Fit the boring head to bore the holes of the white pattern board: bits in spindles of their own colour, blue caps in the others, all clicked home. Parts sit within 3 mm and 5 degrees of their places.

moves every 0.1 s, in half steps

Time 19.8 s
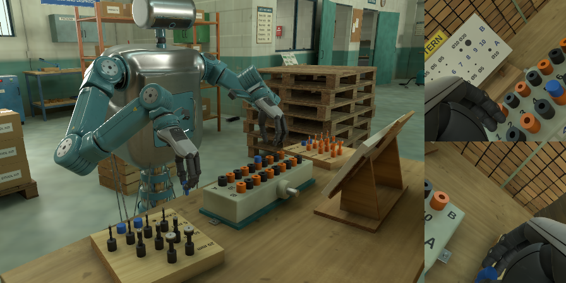C516 R479578443500600500559500419012t515534624i524560625m506561625e401569468 L543572512501600495433505574028t515475624i523432626m506432625e550555592

R567482531500490500500 L561502593504500501500
R567484531501490499500 L560504592e523486605
R567486531501490499500 L561506591
R565488532500488500500 L561506591501500501500
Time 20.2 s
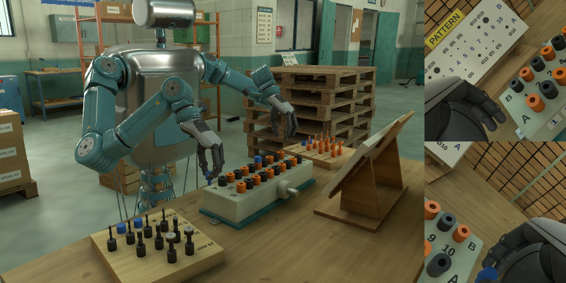C516 R493575450500600501565500424012t515534624i524560625m506561625e416568468 L556573532501600496433503574028t515475624i523432626m506432625e555554615

R565490532499488499500 L560506592
R567490531499488499500 L558506591503500500500e491478605
R567490531500490500500 L558508591
R568490529500490500500 L561510591504502501500
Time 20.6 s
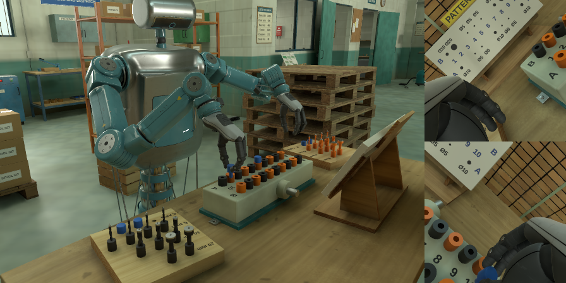C516 R508573457500600500571500429012t515534624i524560625m506561625e428566470 L568574551500600498433502574028t515475624i523432626m506432625e553548638

R567492531500490500500 L561510591
R567494531500490497500 L560510592
R564496531500492497500 L560510592
R558500528500494500500 L558512591503500500500
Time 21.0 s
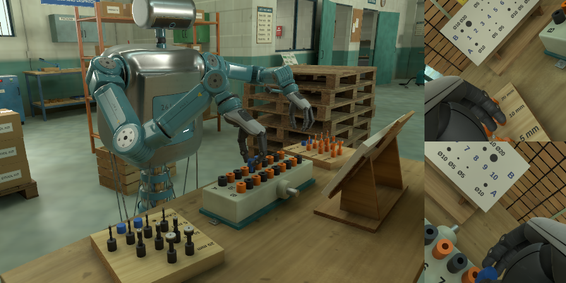C516 R521571463500600500575500434012t515534624i524560625m506561625e440563473 L581576571500600499434501575028t515475624i523432626m506432625e547534658

R548502522500496500500 L552514580
R535506515e520484502 L544516567
R523508510e507484493 L532516548
R514510505499498499500e501490493 L520514529
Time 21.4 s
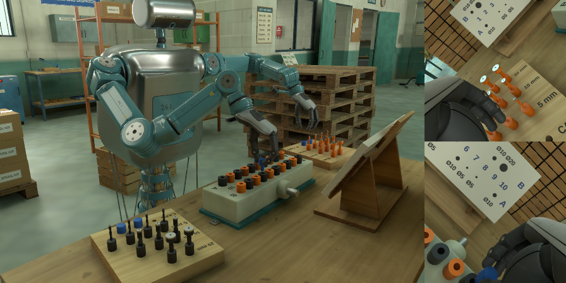C516 R528573466500600500576500435012t515534624i524560625m506561625e446559475 L589580583500600500434500575028t515475624i523432626m506432625e543519666

Re498498496 L509508514
hold
hold
hold
R499502501t504524490i497487495m499488494 L499522499
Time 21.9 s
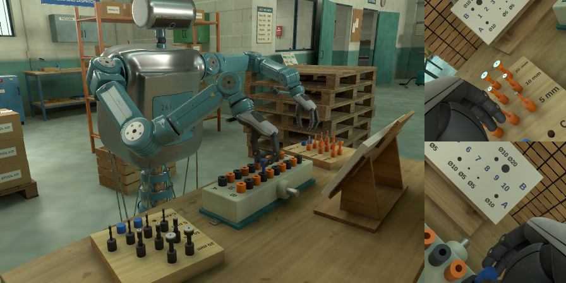C516 R529573466500600500577500436012t515534624i524560625m506561625e445559474 L590580584500600500434500575028t515475624i523432626m506432625e542517667

R497504503t504527489i497486494m499486493 L497546500
R497508503501500501500i497485494 L497558500
R497510500 L500558500
R499514499 L500550500
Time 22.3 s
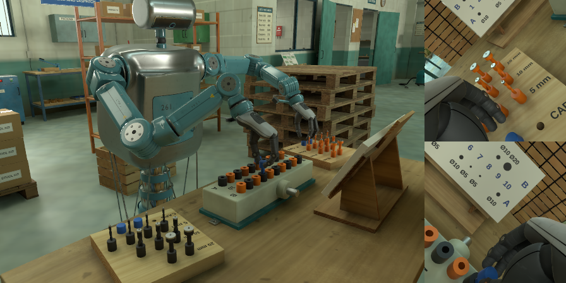C516 R528575467500600500577500436011t515534624i524560625m506561625e445560474 L590591584500600500434500575028t515475624i523432626m506432625e543523666

R500514500 L500538500
L499518499
L500506500
hold
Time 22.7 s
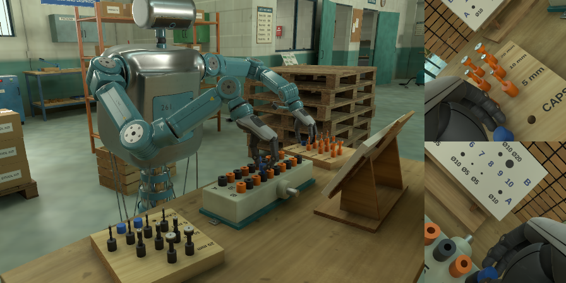C516 R528577467500600500577500436011t515534624i524560625m506561625e444560475 L589596584500600500434500575028t515475624i523432626m506432625e544525665

hold
R500510500t504528488m500486493 L499498501t500498500i500504499m501502500
R500520500 Lt500496500i500506499m501505500
R500524500t504529487i496485494m500485493 Lt500496500i500505500m500505500
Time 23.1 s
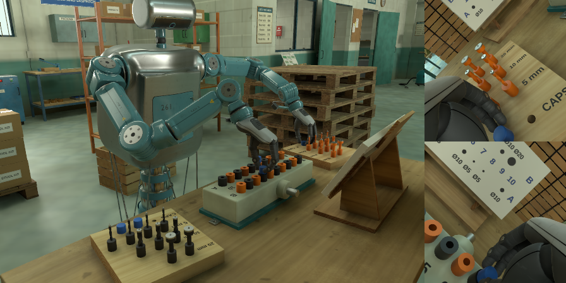C516 R528579467500600500577500436011t515534624i524559625m506561625e444561475 L589596585500600500434500575022t515472624i523436625m507435625e543525665

R499522501 Lt500496500i500504500m500505500
R499530501 Lt500497500
R499536501 Lt500497500
R499538501 Lt501490498i499505499m499505498
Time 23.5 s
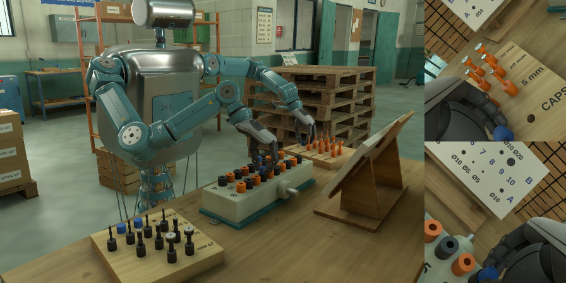C516 R528579467502600499577498436011t515534624i523560625m507561625e443562475 L589596585500600500434500575016t515469624i524438625m507438625e543525665

R499534501 Lt502480493i499510497m499510496
R499524501 Lt503476490i498512495m499512494
R499510501 Lt502481493i498510496m500509496
R499502501 Lt501483495i498510497
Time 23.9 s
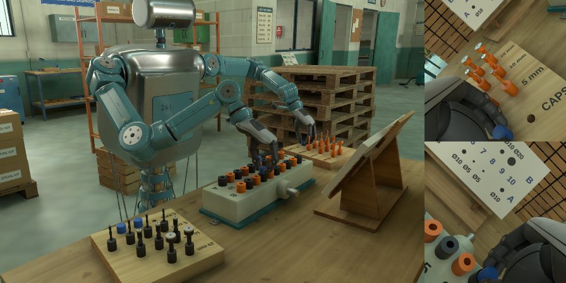C516 R528579467500600500577500436012t515534624i523560625m507561625e443562475 L589596585500600500434500575012t515467624i523440625m506440624e543525665

R499496501 Lt501484495
R499496501 Lt501485495i499508497m500508497
Lt501487496i499506498m500506498
Lt501490497i499505499m500504499
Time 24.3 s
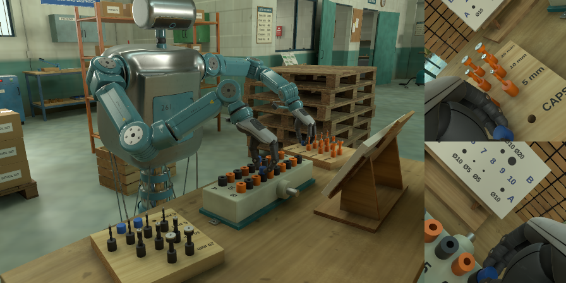C516 R528579467500600500577500436012t515534624i523560625m507561625e444562475 L589596585500600500434500575013t515468624i524440625m507440625e543525665

Lt501492498i499504499
R500500500 Lt501493498m499503499
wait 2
Li500504499
Rt503525490i498486495m498487494 L500500500t501491498m500504499
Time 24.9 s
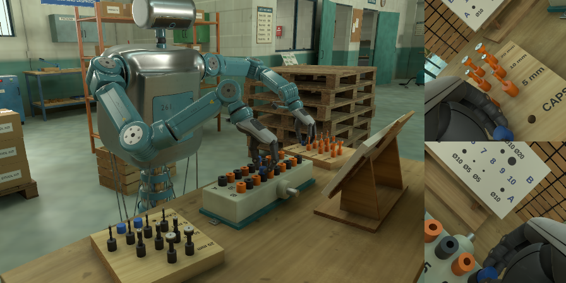C516 R528579467500600500577500436012t515534624i523560625m507561625e444562475 L589596585500600500434500575014t515469624i524440625m506440625e543525665

Rt501511497i499494499m499494498 L500488500t501485496i499507498m500506498
Rt500499500i500501500m501500500 L500472500t502483494i498508497m500508496
Rt500499500m501502500 L497454489t502482494i498510497m500509496
Rt500499500i500502500m501502500 L490442475
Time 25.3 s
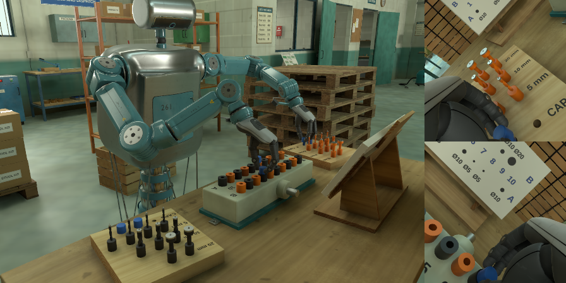C516 R528579467500600500577500436015t515532624i523561626m507562626e444562475 L589592584500600500434500575012t515467624i524440625m506440625e543523665

R497488500t500498500i499502500m500502500 L481442453
R493472496t500496500i499504500m500504500 L470446429500498500500
R472466486500502500500t500494500i500506499m500506499 L465456414
R448470474500504500500m499504499 L463464407500498500500
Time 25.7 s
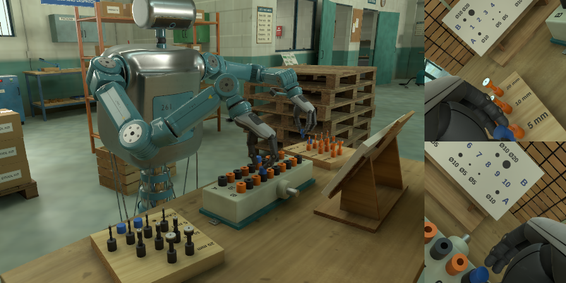C516 R526574465500600500576500435024t515528624i523566625m507567625e443560473 L584579570500600500433500574012t515468624i524441625m506440625e547534659

R425482464500508500500i501502500m499501500 L461474403500498500500
R412490455500510500500 L460480401500498500500
R406498452500512500500 L460484401500498500500
R403502452500512500500 L460486401500496500500
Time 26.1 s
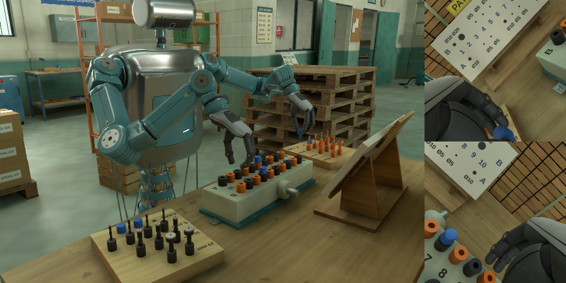C516 R508571457501600500572499430028t515526624i524569625m506568625e429563468 L575574550500600500432500573012t515468624i524441625m506440625e553549637

R403506452501514501500 L460488401
R403506452501514501500 L460490401500498500500
R403508452501514501500 L460492401500498500500
R403508452499514501500e406494490 L459494403500496500500e496500394
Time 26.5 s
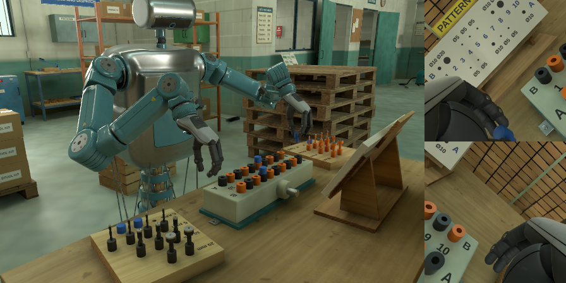C516 R490572448501600500566500424028t515526624i524568625m506568625e410565465 L568572531499600500431500572012t515468624i524441626m506440625e555554613

R404510451499514501500 L459496403
R404512454501514501500 L460496401499498499500
R404514454501512501500 L458498400499498499500
R404514454500512500500 L460498401
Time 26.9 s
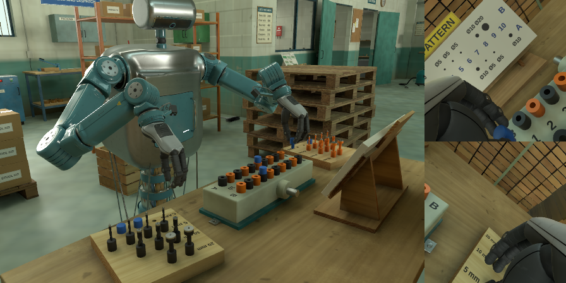C516 R469575438500600500558500418028t515526624i524568625m506568625e390562465 L559571510500600500429500571012t515468624i524441626m506440625e551552591

R413516456500510500500 L465502411500498500500
R426516462500508500500 L470506424
R448518474 L476512446
R467516483 L486512465
